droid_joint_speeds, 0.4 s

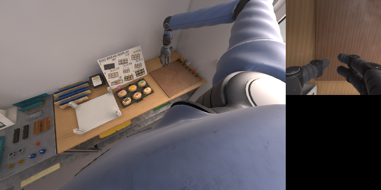R joints 94 65 -119 89 -69 4 -66, 685 -624 127, -8 1 -100, -100 0 8, 16, tips 0 -20 177, 15 19 178, -15 19 178. Torso joints 914. Base. Head -31 60. Camera 114 -44 862, 43 -25 -87, -51 -86 0

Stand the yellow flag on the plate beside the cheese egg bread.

[0.01, 0.08, -0.07, -0.41, 0.01, 0.15, -0.46, 0.90, 0.000, 0.000, 0.000, 0.000, 0.000, 0.000, 0.000, 0.000, 0.000, 0.001, 0.000, 0.000, 0.000, 0.00, 0.00]
